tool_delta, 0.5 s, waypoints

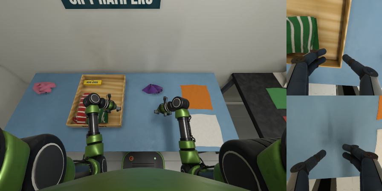R 139 827 323, 1 99 15, 100 -1 1, 40, tips 0 -29 146, 12 28 146, -12 28 147. L -221 828 344, 1 99 14, 100 -1 1, 40, tips 0 29 146, 12 -28 147, -12 -28 147. Base. Head 0 60. Camera 989, 0 87 49, 100 0 0

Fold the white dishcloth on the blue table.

R500500500500500500501t500500500i500499500m500500500 L500500500500500500499t500500500i500500500m500501500 B490348502 E500500
